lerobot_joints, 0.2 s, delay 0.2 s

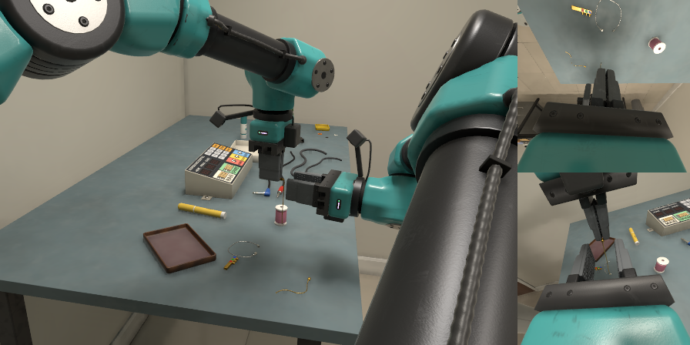R joints 7 59 64 73 80 57, 752 -113 158, 11 99 0, 99 -11 -1, 34. L joints -27 64 54 -18 72 -61, 757 -62 175, 0 -1 -100, 100 -10 0, 1. Camera 59 -226 437, 91 24 -34, 27 -96 4
{"right_j1.pos": 6.6, "right_j2.pos": 59.0, "right_j3.pos": 63.7, "right_j4.pos": 73.1, "right_j5.pos": 79.5, "right_j6.pos": 57.2, "right_grip.pos": 37, "left_j1.pos": -27.5, "left_j2.pos": 63.9, "left_j3.pos": 54.0, "left_j4.pos": -18.3, "left_j5.pos": 72.2, "left_j6.pos": -61.1, "left_grip.pos": 1}

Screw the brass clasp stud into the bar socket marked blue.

{"right_j1.pos": 6.4, "right_j2.pos": 58.9, "right_j3.pos": 63.8, "right_j4.pos": 73.2, "right_j5.pos": 79.4, "right_j6.pos": 57.3, "right_grip.pos": 15, "left_j1.pos": -27.5, "left_j2.pos": 63.9, "left_j3.pos": 54.0, "left_j4.pos": -18.3, "left_j5.pos": 72.2, "left_j6.pos": -61.1, "left_grip.pos": 0}
